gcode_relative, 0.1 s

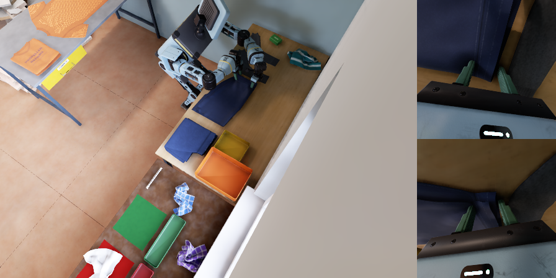R 506 2 17, 27 -7 -96, 6 100 -6, 52. L 647 1 16, -8 -6 -100, 1 100 -6, 52. Base. Camera 1031 -1176 1725, -23 31 -92, 84 54 -3

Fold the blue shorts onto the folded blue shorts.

T1 G91 G1 X-0.2 Y-0.3 Z0.4 A-0.2 B0.2 C0.0 S49.5
T2 G91 G1 X-0.3 Y0.4 Z-0.4 A-0.2 B-0.1 C0.0 S49.1
